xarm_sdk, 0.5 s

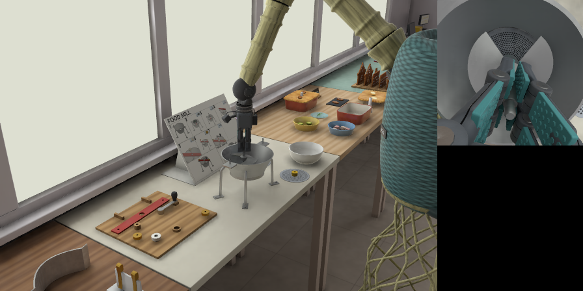R 624 -329 194, 0 0 -100, 7 -100 0, 4. Base. Camera 590 1313 916, 7 -91 -40, -100 -7 -2
arm.set_servo_cartesian([623.6, -328.7, 193.8, -179.9, 0.0, 4.3])
arm.set_gripper_position(32)
base.move(0.0, 0.0, 0.0)

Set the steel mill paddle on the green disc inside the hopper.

arm.set_servo_cartesian([612.6, -329.6, 179.5, -179.8, 0.0, 9.8])
arm.set_gripper_position(0)
base.move(0.2, 0.0, 0.0)
